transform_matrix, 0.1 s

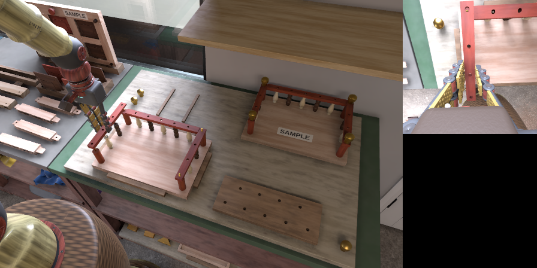R 461 -26 951, 0 0 -100, -25 -97 0, 21. Camera -93 -439 1623, 62 11 -77, 11 -99 -5
matrix: 0.967 -0.255 0.003 0.461 -0.255 -0.967 -0.001 -0.026 0.003 0.000 -1.000 0.951; gripper: 0.021

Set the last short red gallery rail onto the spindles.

matrix: 0.967 -0.254 0.003 0.461 -0.254 -0.967 -0.001 -0.025 0.003 0.001 -1.000 0.940; gripper: 0.010
